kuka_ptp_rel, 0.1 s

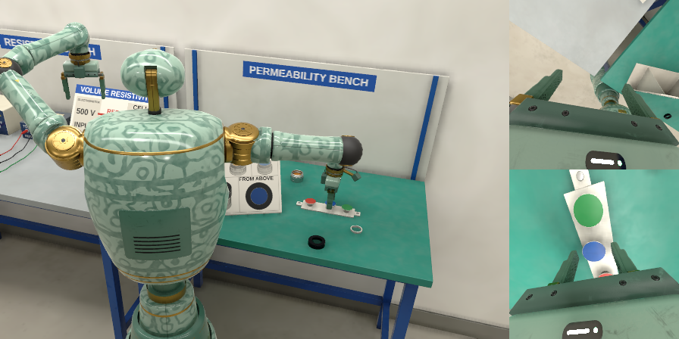R joints 108 98 -129 91 -113 75 -93, 286 -611 33, -1 0 -100, -91 41 1, 60. L joints 137 44 -113 88 161 -122 82, 479 275 399, 0 0 -100, 0 -100 0, 110. Torso joints 367. Base. Camera -1149 -109 976, 87 -12 -48, -12 -99 3

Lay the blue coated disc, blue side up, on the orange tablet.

R: PTP_REL {A1 -0.01, A2 0.00, A3 0.03, A4 0.01, A5 -0.03, A6 0.07, A7 0.00}
R: GRIP(37.1)
